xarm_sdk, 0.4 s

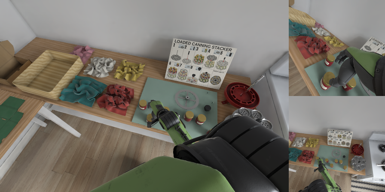R 401 -209 126, 18 11 -98, 95 -27 14, 61, tips 15 9 124, 24 84 126, 6 85 125, -10 40 66. Base. Head -25 57. Camera 114 -29 823, 49 -23 -84, -42 -91 0
arm.set_servo_cartesian([400.8, -208.7, 126.0, 171.6, -8.6, 75.5])
arm.set_gripper_position(541)
arm.move_thumb(15.2, 8.5, 124.3)
arm.move_index(24.2, 84.3, 125.7)
arm.move_middle(6.4, 84.9, 125.4)
arm.move_ring(-10.1, 40.1, 65.7)
base.move(0.0, 0.0, 0.0)
head.move(-25.0, 57.1)

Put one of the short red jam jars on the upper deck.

arm.set_servo_cartesian([400.3, -207.5, 120.9, 171.6, -8.6, 75.5])
arm.set_gripper_position(538)
arm.move_thumb(15.3, 8.6, 124.3)
arm.move_index(24.2, 84.5, 125.7)
arm.move_middle(6.4, 84.3, 125.4)
arm.move_ring(-10.1, 40.5, 65.1)
